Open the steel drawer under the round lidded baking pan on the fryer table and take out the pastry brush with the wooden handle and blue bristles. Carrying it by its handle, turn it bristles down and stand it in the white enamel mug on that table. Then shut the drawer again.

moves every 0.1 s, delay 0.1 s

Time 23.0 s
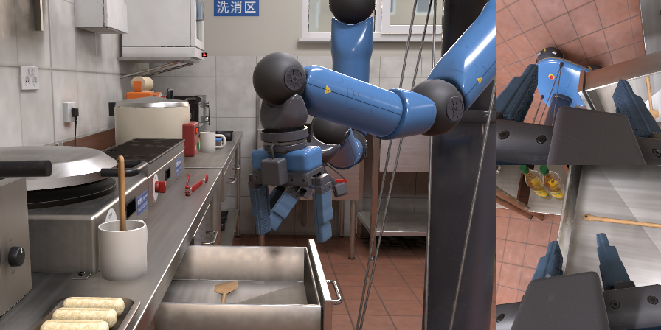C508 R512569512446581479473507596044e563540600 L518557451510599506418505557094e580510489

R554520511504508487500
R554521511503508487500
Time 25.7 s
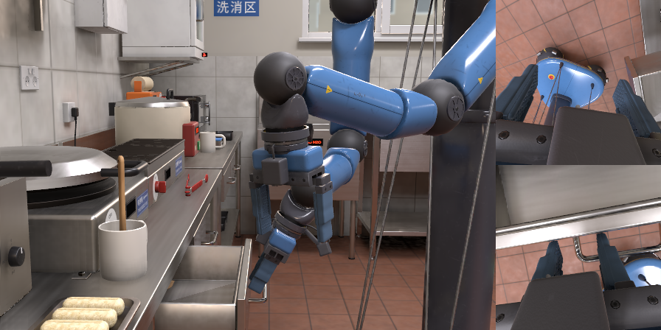C508 R501605526451587501502500600044e562540597 L519557451510599506418505557094e580510489

R443500502500500513500
R447499501500500509500
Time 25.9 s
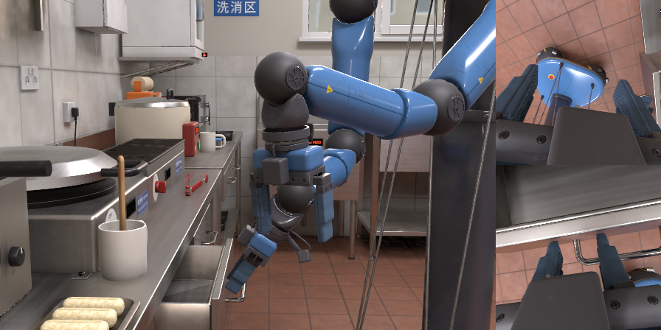C508 R489605526443582502502500600044e560539594 L519557451510599506418505557094e580510489

R454499501
R466499501
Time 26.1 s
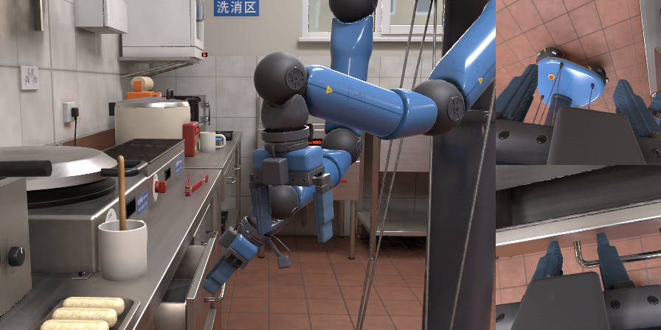C508 R478605526438578502502500600044e556539590 L519557451510599506418505557094e580510489

R476499500500500502500
R483499500
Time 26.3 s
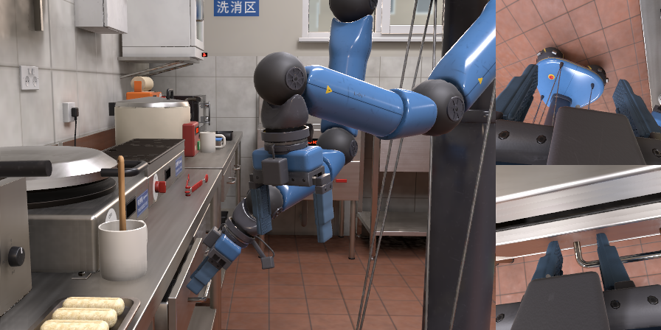C508 R471605526437578502502500600044e553538588 L519557451510599506418505557094e580510489

R486499500
R488499500
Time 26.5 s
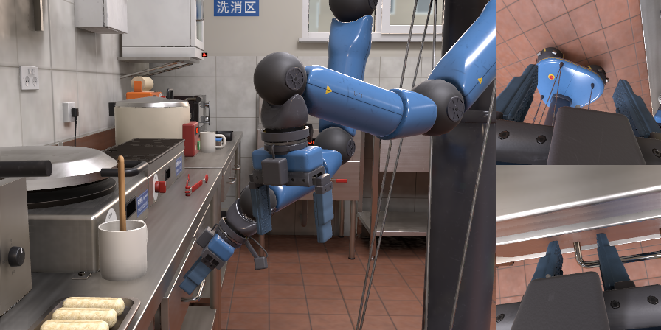C508 R468605527437577502502500600044e552538586 L519557451510599506418505557094e580510489

R488499500
hold
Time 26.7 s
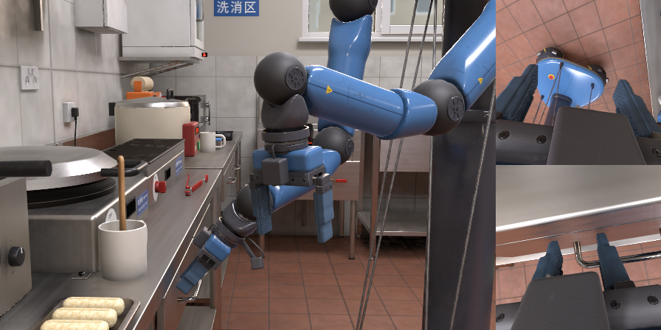C508 R466605527437577502502500600044e551538586 L519557451510599506418505557094e580510489

R490499499
hold
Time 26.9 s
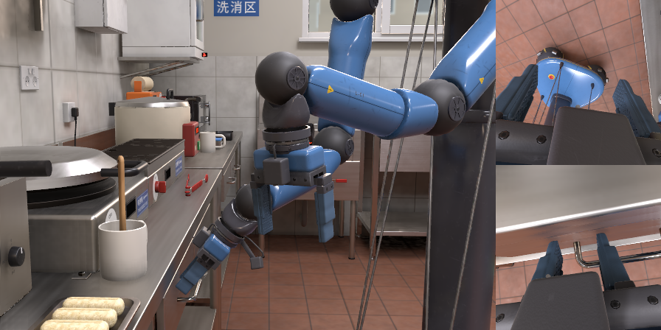C508 R466605527437578502502500600044e551537586 L519557451510599506418505557094e580510489

L498501500
R492498499500500502513
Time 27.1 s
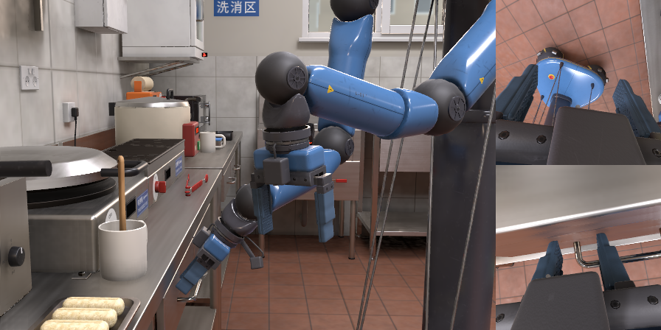C508 R466605527437578502502500600044e551537586 L519557451510599506418505557094e580510489

R499497499
R509493499500500502533
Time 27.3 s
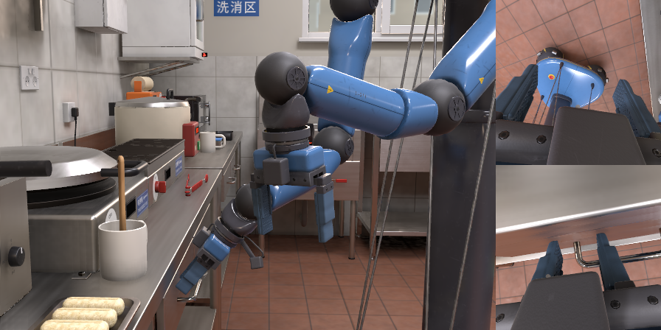C508 R466605527437578502502500600044e551537586 L519557451510599506418505557094e580510489

R526485498 L499500501
R540479498500500500525
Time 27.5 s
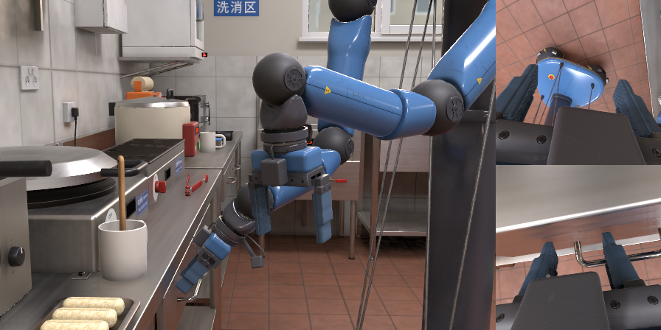C508 R467604526436577502502500600063e552538587 L518557451511599506418505557094e580510489

R543473499
R540470498500500501505
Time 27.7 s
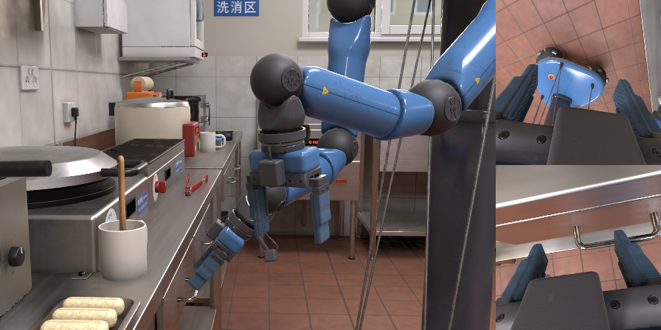C508 R476599526436577502502500600089e557539591 L518557451511599506418505557094e580510489

R530476498
R519485499 L499500500
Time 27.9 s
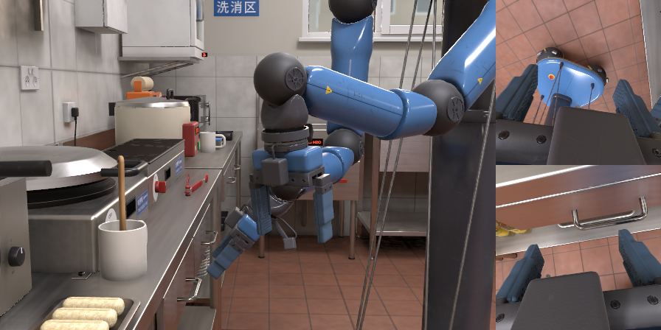C508 R485593526436577501502500600094e560539595 L519557451510599506418505557094e580510489

R508493501 L498500500
hold
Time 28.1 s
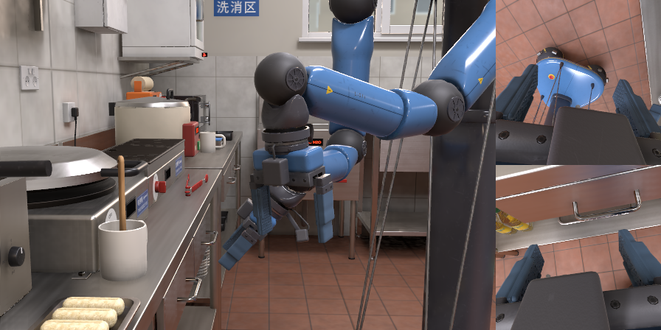C508 R490589526436576501502500600094e562540597 L519557451510599506418505557094e580510489

hold
hold
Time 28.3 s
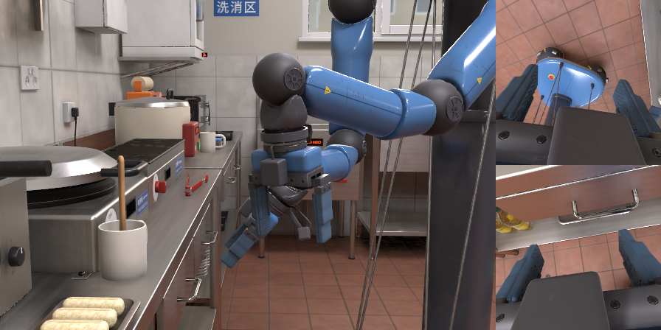C508 R490589526436577502502500600094e562540598 L518557451511599506418505557094e580510489

hold
hold
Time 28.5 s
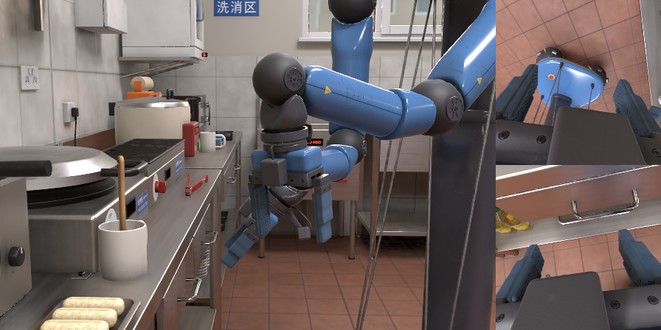C508 R490589526436577502502500600094e562540597 L518557451510599506418505557094e580510489

hold
hold
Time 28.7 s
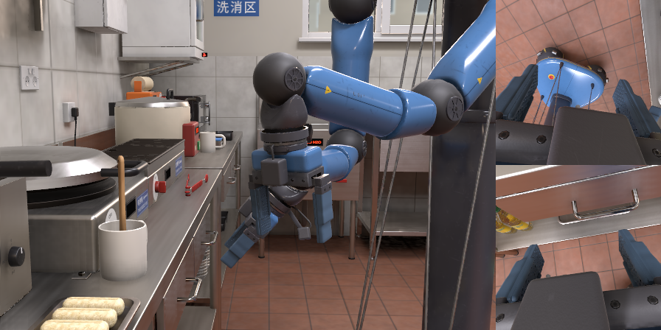C508 R490589526436577502502500600094e562540597 L519557451510599506418505557094e580510489

hold
hold
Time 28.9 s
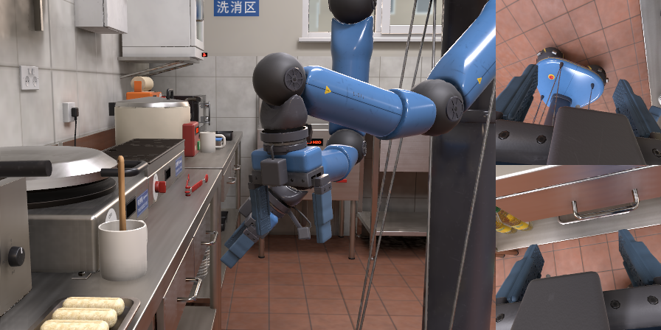C508 R490589526436577502502500600094e562540597 L518557451510599506418505557094e580510489

hold
hold
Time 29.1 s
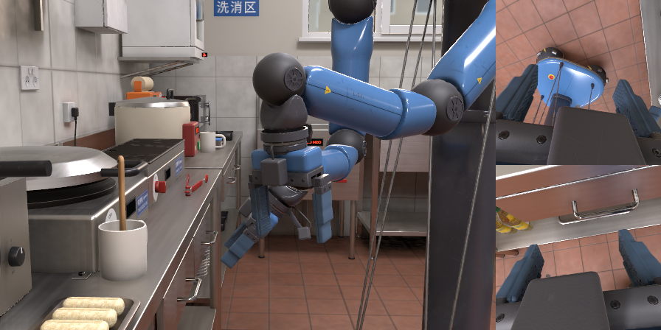C508 R490589526436577502502500600094e562540597 L518557451510599506418505557094e580510489

hold
hold
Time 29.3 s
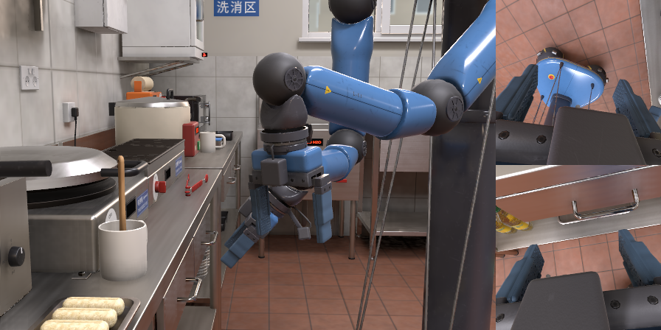C508 R490589526436577502502500600094e562540597 L518557451510599506418505557094e580510489

done
